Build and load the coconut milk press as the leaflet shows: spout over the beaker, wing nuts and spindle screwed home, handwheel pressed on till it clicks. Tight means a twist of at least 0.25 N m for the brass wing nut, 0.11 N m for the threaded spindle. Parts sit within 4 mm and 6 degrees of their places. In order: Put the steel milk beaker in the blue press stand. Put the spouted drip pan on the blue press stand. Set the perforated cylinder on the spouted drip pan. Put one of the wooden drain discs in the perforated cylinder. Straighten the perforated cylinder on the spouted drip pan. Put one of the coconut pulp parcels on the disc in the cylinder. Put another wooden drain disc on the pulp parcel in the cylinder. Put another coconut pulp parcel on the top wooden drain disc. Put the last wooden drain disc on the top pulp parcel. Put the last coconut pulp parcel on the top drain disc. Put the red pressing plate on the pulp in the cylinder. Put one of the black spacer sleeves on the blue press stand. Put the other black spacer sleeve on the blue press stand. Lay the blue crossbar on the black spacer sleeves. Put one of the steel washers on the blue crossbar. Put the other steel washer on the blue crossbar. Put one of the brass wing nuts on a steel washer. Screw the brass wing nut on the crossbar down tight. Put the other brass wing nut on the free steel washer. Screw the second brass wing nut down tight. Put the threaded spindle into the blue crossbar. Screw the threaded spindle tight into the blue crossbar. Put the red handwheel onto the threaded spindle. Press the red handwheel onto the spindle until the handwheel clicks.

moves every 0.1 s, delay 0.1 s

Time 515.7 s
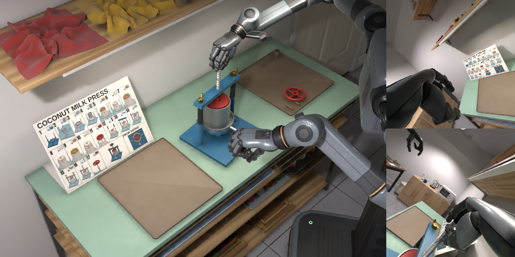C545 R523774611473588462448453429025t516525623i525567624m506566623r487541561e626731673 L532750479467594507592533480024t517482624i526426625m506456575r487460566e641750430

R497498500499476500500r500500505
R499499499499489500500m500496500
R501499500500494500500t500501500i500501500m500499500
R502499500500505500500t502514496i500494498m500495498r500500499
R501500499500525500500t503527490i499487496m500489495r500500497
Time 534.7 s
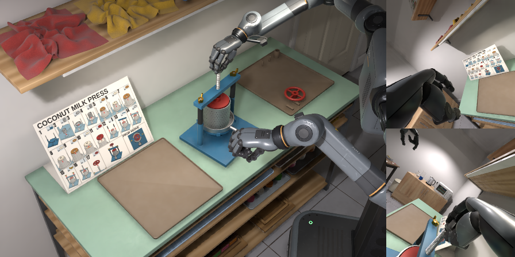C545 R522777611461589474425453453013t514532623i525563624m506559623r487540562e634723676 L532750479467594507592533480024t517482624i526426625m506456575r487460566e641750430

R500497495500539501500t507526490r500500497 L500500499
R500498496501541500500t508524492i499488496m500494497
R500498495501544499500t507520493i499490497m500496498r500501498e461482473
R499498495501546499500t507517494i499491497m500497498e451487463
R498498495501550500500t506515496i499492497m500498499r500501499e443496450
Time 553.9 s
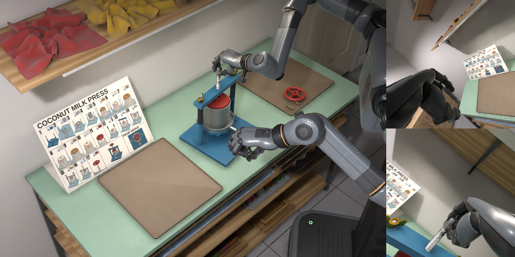C545 R523781613469589535441454566004t511537621i525562624m506553620r487542557e601715648 L532750479468594507592533480024t517482624i526426625m506456575r487460566e641750430

Rt502498501i500501500m500503500
Rt502498500i500501500m500503500
Rt502498500i500502500m500503500
Rt503491500i501508499m500512501r500499503
R498499497t505489501i501509499m500515503r500499506
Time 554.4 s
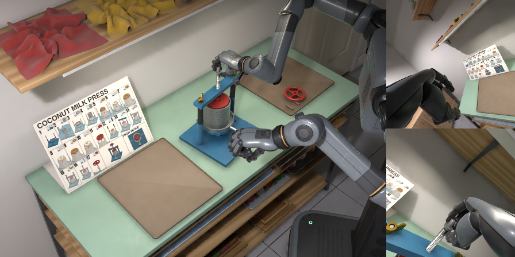C545 R523779611470588536444453568015t512531622i525566625m506559621r487541558e600715647 L532750479467594507592533481024t517482624i526426625m506456575r487460566e641750430

R498500499499500500500t506489501i501506500m500516503 L499500501
Rt503495501i500501500m500507502r500500505
Rt501499501i500498501m500501501r500500503
R500500501m500498501r500500503
hold
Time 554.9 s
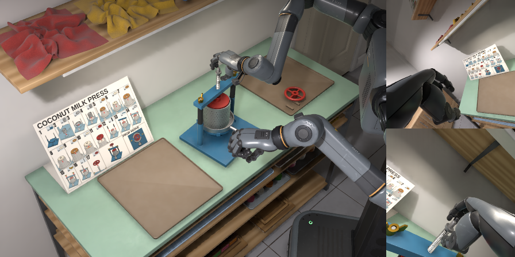C545 R523779611470589536444454568037t517520623i526573624m506574624r487540565e600715647 L532750479468594507592533481024t517482624i526426625m506456575r487460566e641750430

Rt500501500
R500500499
hold
L501500500
R500500499 L501500499
hold
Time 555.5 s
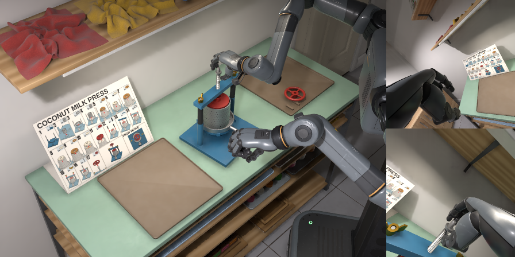C545 R523780611470589536444454568034t517521624i526572625m506572625r487540567e600715646 L532750479467594507592533480024t517482624i526426625m506456575r487460566e641750430

hold
hold
R506499506
R512499511
R517500515
R520500516
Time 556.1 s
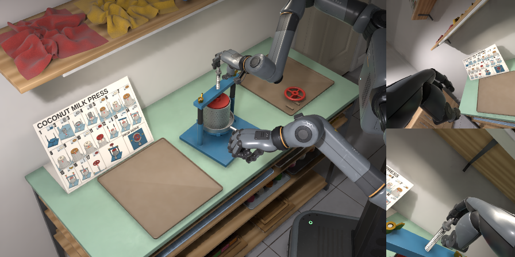C545 R525779613470589536444454568034t517521624i526572625m506572625r487540567e602715649 L532750479468594507592533480024t517482624i526426625m506456575r487460566e641750430

R518500515e513494515
R515500512e510495510
R508500507e506497506
hold
R500500500
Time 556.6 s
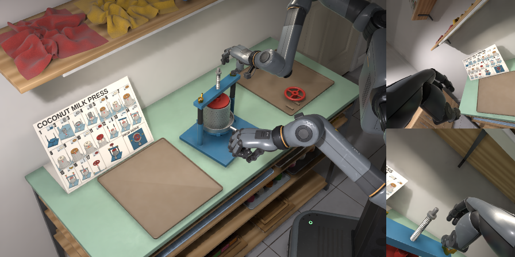C545 R534779620470589536444454568034t517521624i526572625m506572625r487540567e607713656 L532750479467594507592533480024t517482624i526426625m506456575r487460566e641750430

L500500500
Ri500501500
Rt500497501i501505501m500496498
Rt499486502i501516502m500483487
Rt500475500i503526500m500474470
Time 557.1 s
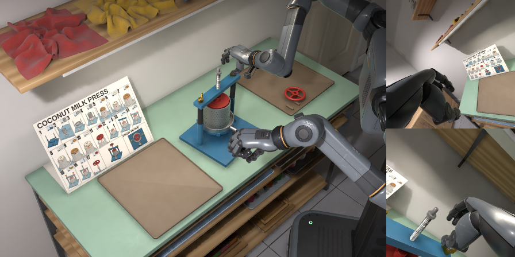C545 R533779620470589536444454568039t517517625i526578626m506566621r487540567e607713656 L532750479467594507592533480024t517482624i526426625m506456575r487460566e641750430

Rt500471498i502526498m500476461
Rt501478497i502518497m500489469
Rm500499481
Rt500496499m500500490
hold
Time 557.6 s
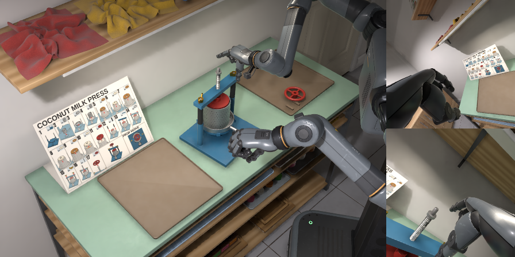C545 R533779620470589536444454568071t517488622i529605624m506545578r487540567e607713656 L532750479467594507592533480024t517482624i526426625m506456575r487460566e641750430

R501500502501499500500t500503501i500498501
R505500515502493498500t500508502i499492501
R509500529503487497500t500513502i499489501
R512499538504483496500i499488500
R514500541504482495500t500511500i499489500e550490533
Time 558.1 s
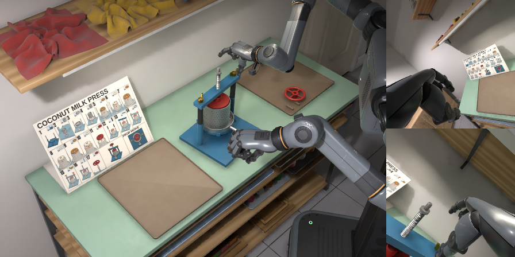C545 R536779629468588535431453556053t517499624i528594625m506544575r487540567e619711666 L532750479468594507592533480024t517482624i526426625m506456575r487460566e641750430

R514500539504482495500t500509499i499488500e553492529
R514501536505482495500t500509499i499488500e555497526
R516505534505482496500t500511500i499488500e555501521
R518508532505482497500t500512500i499489500
R520512527505481498500t500511500i500495500
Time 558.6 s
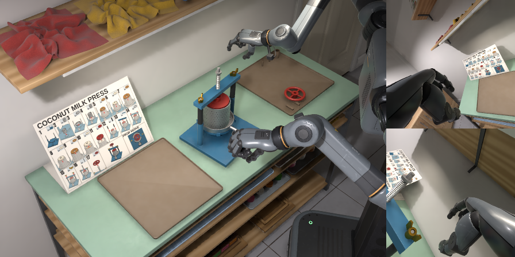C545 R545781648464588531414456525029t517514624i526575625m506544575r487540567e647709678 L532750479468594507592533480024t517482624i526426625m506456575r487460566e641750430

R522515523506481498500t500497500
R525519519507482499500t500506499i499489498m500500498r500500499
R526522515507482500500t500499500i500498500m500500499r500501500
R528526512507482500500t500504500r500501500
R529528509506482501500t499502500m500500501r500500501
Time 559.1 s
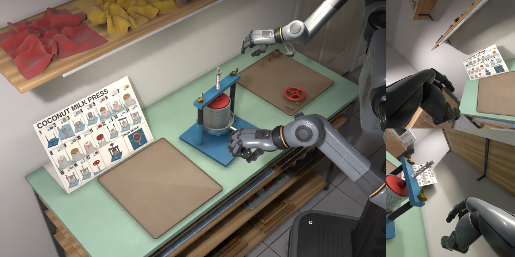C545 R557791657455584529411456489022t517519623i526570625m506544574r487541567e668712679 L532750479468594507592533480024t517482624i526426625m506456575r487460566e641750430

R530529509506482501500t500502500
R530530509507482501500
R530530509507482500500
R529530508506482500500
R529529508506482500500
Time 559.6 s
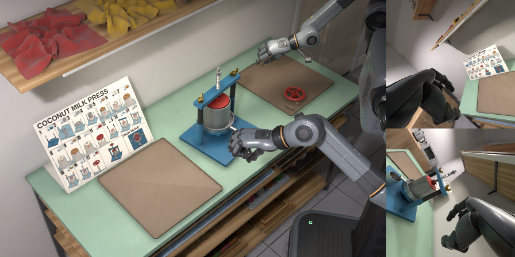C545 R574806661444580523421458455021t517521623i526571625m506544575r487540567e675712678 L532750479467594507592533480024t517482624i526426625m506456575r487460566e641750430

R529529508506482500500
R529529508506482500500
R529529507507482501500
R529528506507482501500
R529528507507481500500
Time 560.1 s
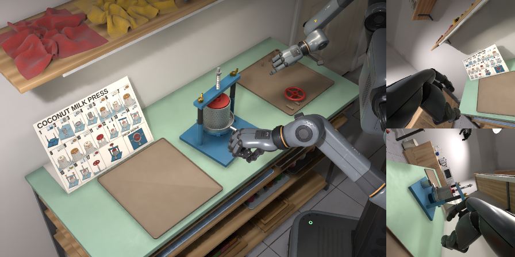C545 R590821665436576513442465426021t517521623i526571625m506544575r487540567e672715680 L532750479467594507592533480024t517482624i526426625m506456575r487460566e641750430

R529528507506482500500
R529529508507482501500
R530529508507482501500
R529528508507482501500
R529529508508482500500
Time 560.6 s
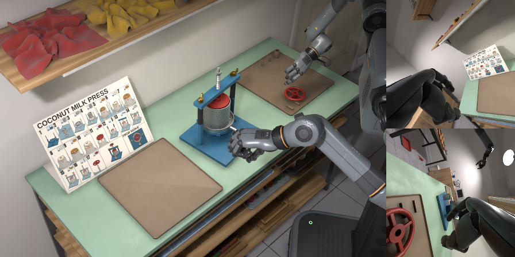C545 R606837669432574500472474408021t517521623i526571625m506544575r487540567e663722682 L532750479467594507592533480024t517482624i526426625m506456575r487460566e641750430

R528528508507484500500
R521527506505488500500
R513524503504492500500
R505514501502496500500
hold
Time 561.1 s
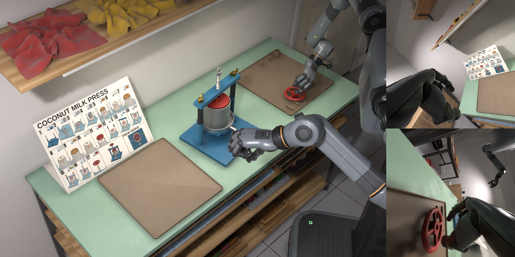C545 R615849671432573493491482402021t517521623i526571625m506544575r487540567e656732682 L532750479468594507592533480024t517482624i526426625m506456575r487460566e641750430

hold
hold
R501500500
hold
hold
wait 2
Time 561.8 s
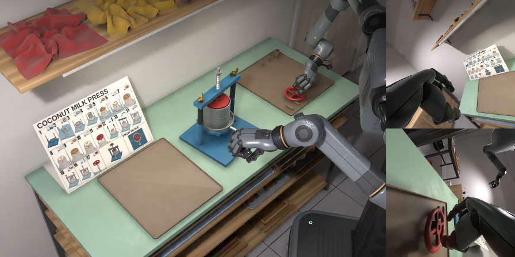C545 R616849671432573493491482402021t517521623i526571625m506544575r487540567e656732682 L532750479467594507592533480024t517482624i526426625m506456575r487460566e641750430

R500507500
R500514500
R500515499
R500513499
hold
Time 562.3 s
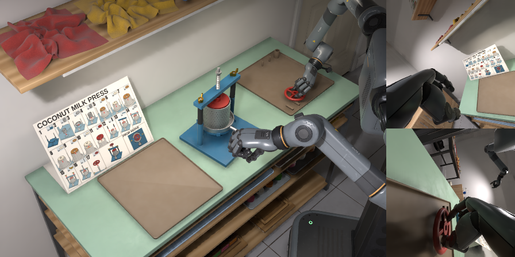C545 R616855671432573493491482402021t517521623i526571625m506544575r487540567e653738682 L532750479468594507592533480024t517482624i526426625m506456575r487460566e641750430

R501502500
hold
Rt500502500i500497500
Rt500505500i500495500
Ri499495500
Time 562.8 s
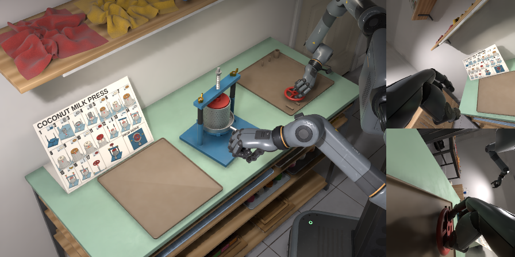C545 R616856671432573493491482402019t517521623i526570625m506544575r487540567e653738682 L532750479467594507592533480024t517482624i526426625m506456575r487460566e641750430

Rt500499500i499495500
Rt501504499i500495499r500500499
Rt502515497i499486496m500500497r500500497
Rt502525493i498478491
Rt503527492i498476490m500500497r500500497
Rt503527492i498475490m500500497r500500497
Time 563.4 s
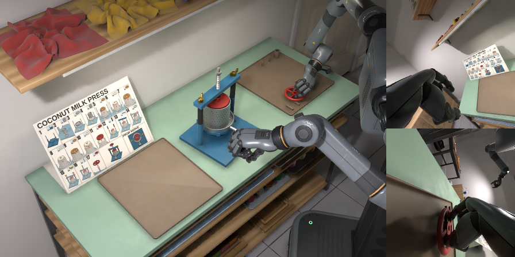C545 R616856671432573493491482402014t515524623i525565625m506544572r487540565e653738682 L532750479468594507592533480024t517482624i526426625m506456575r487460566e641750430

Rt505527492m500500497r500500497
Rt507527492i498477491m500500497r500500497
Rm500500497r500500497
hold
Rm500500497r500501497
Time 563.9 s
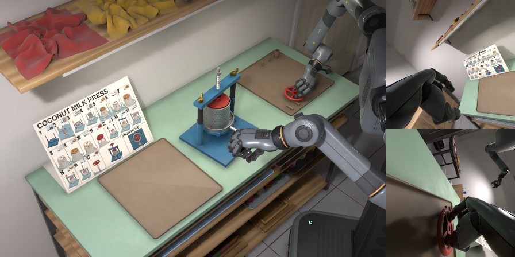C545 R616856671432573493491482402013t514525623i525564624m506544568r487540560e653738682 L532750479467594507592533480024t517482624i526426625m506456575r487460566e641750430

R500497500
R500493500m500500497r500501498
R500490500
R500488500
R500485500t508527491m500501499r500501499
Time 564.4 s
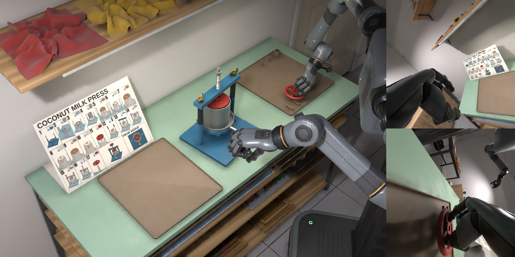C545 R616852671433573493491482402013t514525623i525564624m506544564r487542557e654734682 L532750479467594507592533480024t517482624i526426625m506456575r487460566e641750430

R500483500
R500489500
hold
hold
hold
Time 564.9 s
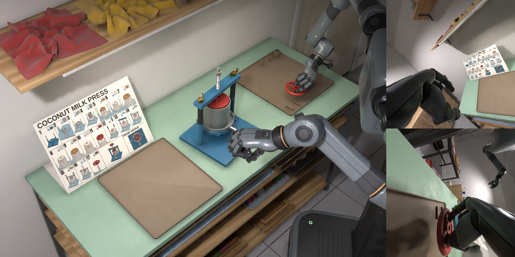C545 R616848671433573493491482402014t515525623i525565624m506545564r486543556e657730682 L532750479467594507592533480024t517482624i526426625m506456575r487460566e641750430

R491491492498507500500
R481483484496514501500
R476479480495517501500
R475478479495518501500
R473477479495518501500
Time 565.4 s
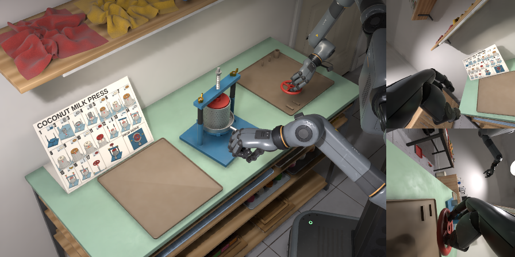C545 R607841665432573503472477407014t515525623i525565624m506545564r486543556e660726682 L532750479467594507592533480024t517482624i526426625m506456575r487460566e641750430

R474478480495517502500
R474478480495517502500
R474478479495518501500
R472475479495518502500
R470473479495517502500
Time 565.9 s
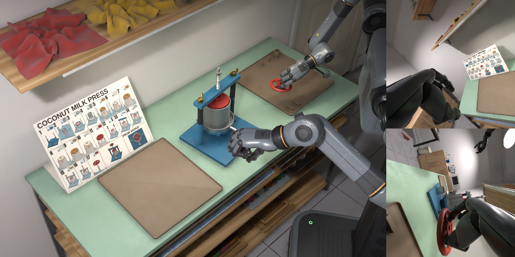C545 R591828654435573520441468426014t515525623i525565624m506545564r486543556e667720681 L532750479467594507592533480024t517482624i526426625m506456575r487460566e641750430

R467469482497516502500
R464465485499513501500t508527491
R463461489501509501500
R464459494502505501500
R464458498504501500500
